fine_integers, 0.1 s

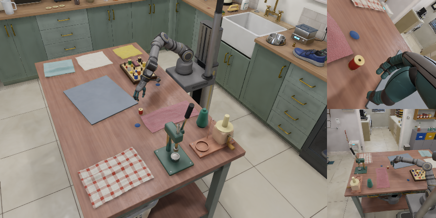R 579 272 81, 2 -1 -100, 96 28 1, 36, tips 13 15 104, 20 63 105, 5 64 105. Base. Camera 1108 1440 1084, -39 -65 -65, -87 49 4
57867,27244,8070,18696,24975,-11,3560,1257,1541,10431,1993,6329,10499,498,6392,10501,0,0,0

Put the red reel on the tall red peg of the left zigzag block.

59760,31228,7408,16779,26523,-54,3543,1272,1474,10431,1990,6335,10497,494,6399,10497,-2,-2,0
